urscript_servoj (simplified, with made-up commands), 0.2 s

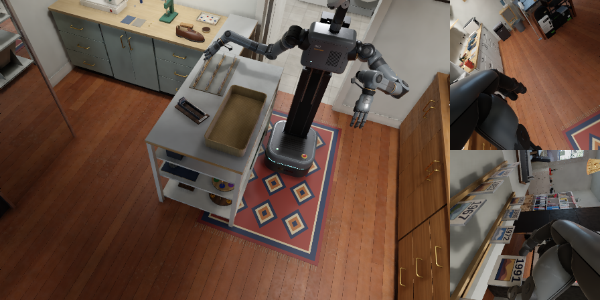R joints -25 22 88 81 70 -60 -105, -10 -833 96, 1 -71 -71, 99 -11 12, 30, tips 17 14 123, 26 76 125, 6 44 71, -13 40 63. L joints 45 60 -23 124 54 -96 52, 570 208 380, 0 0 -100, -100 0 0, 96, tips 17 13 122, 29 -106 123, 6 -107 125, -18 -107 121. Torso joints 734. Base. Camera 1910 -186 1583, -59 -13 -79, -29 96 6
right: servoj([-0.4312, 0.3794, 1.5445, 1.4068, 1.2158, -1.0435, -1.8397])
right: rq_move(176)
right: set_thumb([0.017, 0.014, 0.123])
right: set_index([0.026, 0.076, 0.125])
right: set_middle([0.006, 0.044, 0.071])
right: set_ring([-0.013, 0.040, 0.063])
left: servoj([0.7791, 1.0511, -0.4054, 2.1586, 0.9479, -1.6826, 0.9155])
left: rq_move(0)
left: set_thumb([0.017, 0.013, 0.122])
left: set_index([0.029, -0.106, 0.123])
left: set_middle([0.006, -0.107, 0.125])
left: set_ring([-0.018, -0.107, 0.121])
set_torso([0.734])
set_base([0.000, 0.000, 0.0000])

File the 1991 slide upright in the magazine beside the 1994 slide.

right: servoj([-0.4153, 0.4127, 1.4999, 1.4684, 1.1260, -1.0285, -1.7061])
right: rq_move(215)
right: set_thumb([0.018, 0.017, 0.123])
right: set_index([0.026, 0.073, 0.124])
right: set_middle([0.006, 0.044, 0.070])
right: set_ring([-0.013, 0.041, 0.063])
left: servoj([0.7804, 1.0499, -0.4073, 2.1547, 0.9473, -1.6812, 0.9139])
set_base([0.000, 0.000, 0.0002])
